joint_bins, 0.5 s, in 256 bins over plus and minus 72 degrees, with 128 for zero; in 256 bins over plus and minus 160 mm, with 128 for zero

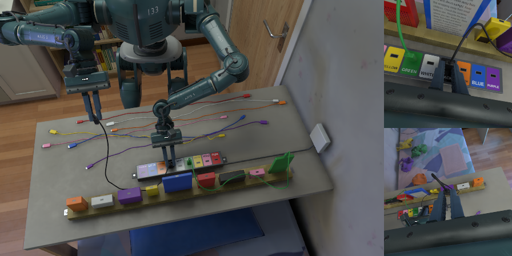R joints 115 29 -89 93 76 -76 57, 582 -75 365, 69 13 -71, 18 -98 0, 10. L joints 84 28 -106 99 35 -72 98, 578 118 49, 69 12 -72, 18 -98 1, 14. Torso joints 410. Base. Camera 1057 194 1052, -53 1 -85, 1 100 0

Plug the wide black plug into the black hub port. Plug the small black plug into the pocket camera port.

128 128 128 129 128 128 128 0 129 129 129 129 129 127 128 68 129 128 128 128
